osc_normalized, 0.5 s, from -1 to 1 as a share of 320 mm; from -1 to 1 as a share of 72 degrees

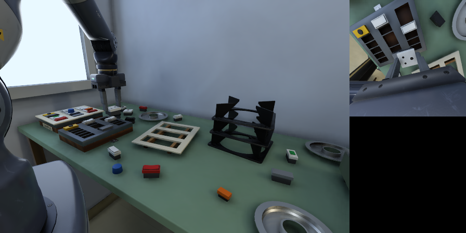R 323 397 919, 0 -1 -100, 95 30 0, 44. Base. Camera 182 -241 1085, 53 79 -32, 83 -56 1

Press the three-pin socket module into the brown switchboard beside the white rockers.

[-0.029, 0.287, -0.093, 0.003, -0.002, 0.066, 0.42, 0.000, 0.000, 0.000]
